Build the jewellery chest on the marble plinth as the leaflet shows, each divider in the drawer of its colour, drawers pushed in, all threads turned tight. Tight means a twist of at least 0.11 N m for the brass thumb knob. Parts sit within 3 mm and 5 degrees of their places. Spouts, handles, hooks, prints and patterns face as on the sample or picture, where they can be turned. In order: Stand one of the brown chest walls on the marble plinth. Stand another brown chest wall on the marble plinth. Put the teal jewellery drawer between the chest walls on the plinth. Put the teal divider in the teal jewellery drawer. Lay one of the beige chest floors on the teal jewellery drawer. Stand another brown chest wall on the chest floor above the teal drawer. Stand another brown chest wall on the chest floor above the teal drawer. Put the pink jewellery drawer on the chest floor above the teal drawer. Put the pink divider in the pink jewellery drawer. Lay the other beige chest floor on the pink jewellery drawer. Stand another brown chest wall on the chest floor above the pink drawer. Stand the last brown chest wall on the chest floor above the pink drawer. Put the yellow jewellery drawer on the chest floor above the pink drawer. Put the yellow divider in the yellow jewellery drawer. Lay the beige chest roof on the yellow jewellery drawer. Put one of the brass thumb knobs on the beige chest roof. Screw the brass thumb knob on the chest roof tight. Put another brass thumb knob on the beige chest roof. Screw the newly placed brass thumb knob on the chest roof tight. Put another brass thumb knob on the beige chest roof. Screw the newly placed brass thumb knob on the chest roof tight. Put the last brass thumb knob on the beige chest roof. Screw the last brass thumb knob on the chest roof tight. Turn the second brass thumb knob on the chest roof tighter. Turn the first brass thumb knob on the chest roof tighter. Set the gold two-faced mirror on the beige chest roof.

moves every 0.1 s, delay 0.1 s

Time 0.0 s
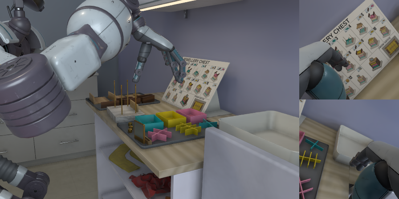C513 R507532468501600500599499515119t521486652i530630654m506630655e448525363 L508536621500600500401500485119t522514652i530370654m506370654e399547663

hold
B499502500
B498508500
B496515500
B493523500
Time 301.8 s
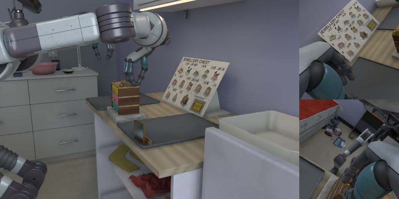C513 R484550559497600499410497457007t521544652i534573655m509570654e473491472 L432530650506600500401506508028t522466653i534417655m509418654e307518700

R501500500t502507498i498492497m500497499
hold
Rm500498499
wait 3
R501500500500503500500t502510497i498491497m500496498
R501500500500507500500
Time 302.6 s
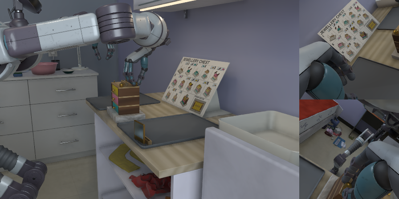C513 R484550559497600499410497457007t521544652i534573655m509570654e473491472 L432530650506600500401506508028t522466653i534417655m509418654e307518700

R500500500500514500500
R500500500500523500500e498500481
R501500499500534500500t502508498i498492497m500498499
R500500499501547500500t502507498e494499456
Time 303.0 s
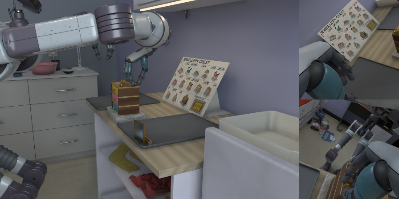C513 R484550559497600499402497480007t521544652i534572655m509570654e473491468 L432530650506600499401506508028t522466653i534417655m509418654e307518700

R500500498501556500500e488496443
R500500498501560500500t502509497e483492437
R500500498501560500500t503511497i498491497m500497499e478488436
R500500499502560500500t503513496m500496498e473482437
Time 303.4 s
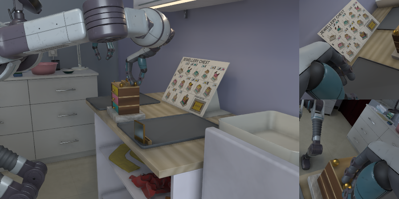C513 R484550558498600501416498555007t521544652i534572654m509570654e469489448 L432530650506600499401506508028t522466653i534417655m509418654e307519700

R499500499502557500500i498490497
R499499499502551500500e472467461
R499500500502545499500
R499500500502540499500e472446489
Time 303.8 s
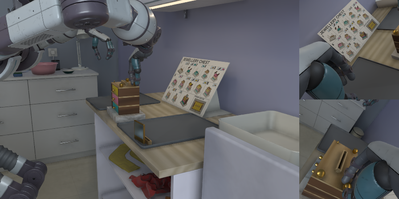C513 R484550558499600503478497597007t521544652i534572655m509569653e458479428 L432529649506600500401506508028t522466653i534417655m509418654e307518700

R499500500501534499500
R499500501501530499500
R499499501501525499500t503512497i498492497m500498499
R499499500500521499500e482458520
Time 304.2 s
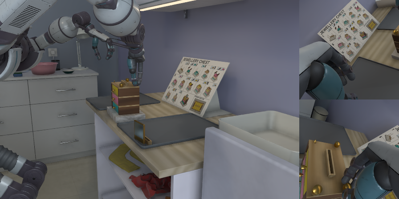C513 R484550558501600505525495597007t521543652i534571655m509569653e448456429 L432529650506600500400506508028t522466653i534417655m509418654e307518700

R499500500499519500500t504512497e492481510
R500500500500518500500t504511497i498493497e498496503
R499500501500520499500t504510497e502503500
R499500501499524499500t504510497m500498499e508514496
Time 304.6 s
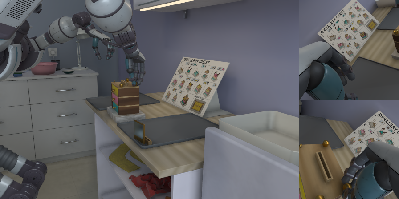C513 R484550557502600504549495587007t521543653i534572654m509570653e443446433 L432530650506600500400506508028t522466653i534417655m509418654e307518700

R499500501500526499500t504510497e513524493
R500500501500528499500t504512497i498492497m500496499e518531495
R499500501500534499500i498491497e522530507
R500500502499542500500t505512496
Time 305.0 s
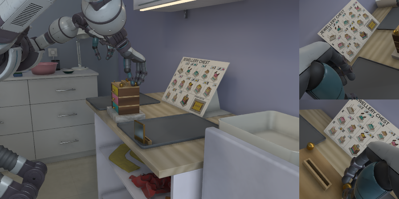C513 R483550557504600503578495562007t521543653i534572654m509570654e448454431 L432529650506600500400506508028t522466653i534417655m509418654e307518700

R499500502499548500500i498491497
R499500503499554499500t504511497m499498499e513480565
R500500503499559499500t503510497i498492497e511479576
R500500503498561499500e509484579
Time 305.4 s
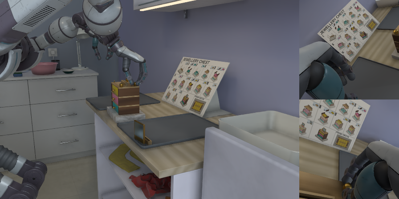C513 R483550558504600502599496487007t521543653i533572654m508569654e455452454 L432529650506600500400506508028t522466653i534417655m509418654e307518700

R500500503497561500500t504511497e508493574
R500500503497560501500
R500499503498555501500t504512497i499491497m500498499e507507553
R501499502498545500500m500497499
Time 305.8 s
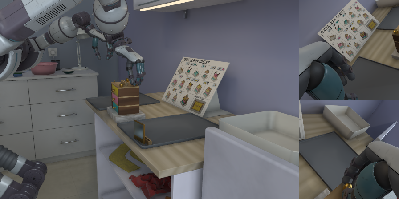C513 R483550558503600499564497424007t521543652i533572654m508569654e458451474 L432530650506600500400506508028t522466653i534417655m509418654e307518700

R500499502498533500500
R500500501498522501500
R501500501499513501500t504510497i498492497
R500500501499506501500t504509497m500497498
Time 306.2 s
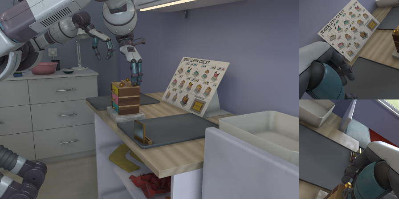C513 R483550559502600497527496404007t521544653i534572655m508570654e460454484 L432530650506600500400506508028t522466653i534417655m509418654e307518700

Rt504508498m500498499
hold
Rt503509497m500497499
R500499500500499501500t502505498i499496498m500498499
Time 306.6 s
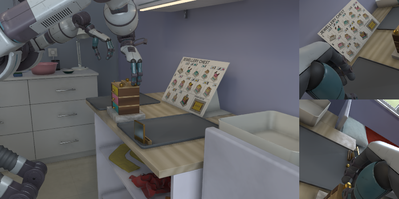C513 R483550559502600496524496403007t521544653i534572654m508570654e460454486 L432530650506600500400506508028t522466653i534417655m509418654e307518700

R500499501500498501500t500501500i500499500m500499500
R501499501500496502500t500499500i500501500m500501500
R501498501500494502500
R501498501499490502500t500499500m500501500e498496497
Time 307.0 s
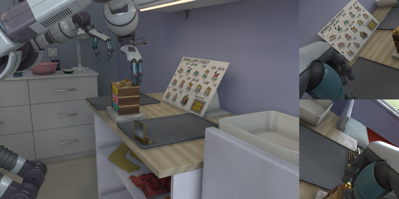C513 R483550559500600496528496404010t521542653i534574655m508571654e460455485 L432530650506600500401506508028t522466653i534417655m509418654e307518700

R500498501499483502500t500499500i500501500m500501499
R499498500500472501500t500496500i500504500m500504499
R499499499500457501500t500495500i499506499m500507499e503506465
R499499498500447500500i499504500m501507500
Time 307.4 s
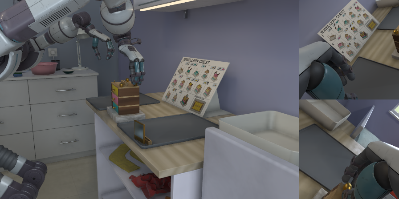C513 R483549559499600495556496417016t521540653i534576655m508575654e459453482 L432530650506600499401506508028t522466653i534417655m509418654e307518700

R498500497501443500500m501503501e505520439
R498500498501442500500e508538427
R499501497501442500500e504544422
R501502496501443500500t500500501
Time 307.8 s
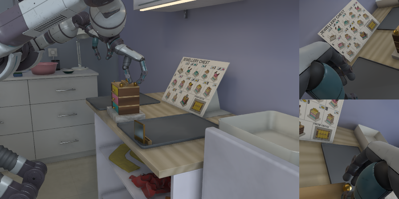C513 R483549559503600495598496483022t521537653i533579655m509580654e462461459 L432530650506600499401506508028t522466653i534417655m509418654e307518700

R500499497502445500500e486527428
R499500497502448501500
R500500498502453501500e484522449
R502501498502457501500
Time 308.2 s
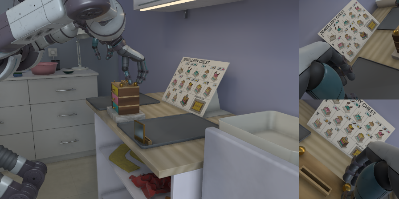C513 R483549558507600498583496555022t521537653i533579655m509579654e458473432 L432529650506600499401506508028t522466653i534417655m509418654e307518700

R502501499502461501500e489514471
R502500498501464501500
R502500499501467501500
R502500499501468501500e503529490
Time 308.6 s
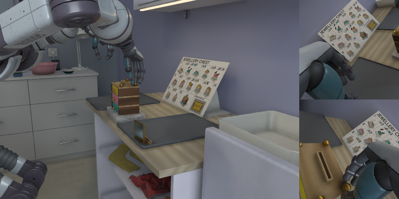C513 R483549557507600501543496590022t521537653i533579655m509579654e454479420 L432529650506600499401506508028t522466653i534417655m509418654e307518700

R502501499501468502500e508540495
R502501499500466502500
R502501500500464502500
R502501501500463501500
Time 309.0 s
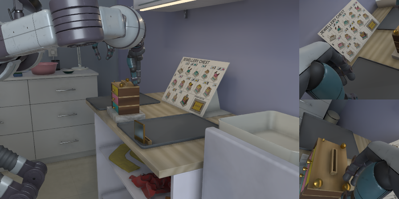C513 R484549557506600504498496600022t521537653i533579655m509579654e456492419 L432529650506600500401506508028t522466653i534417655m509418654e307518700

R501501501500461501500e517527524
R502501501499455502500e520522534
R502500502499449502500
R501500503499445502500e524515555
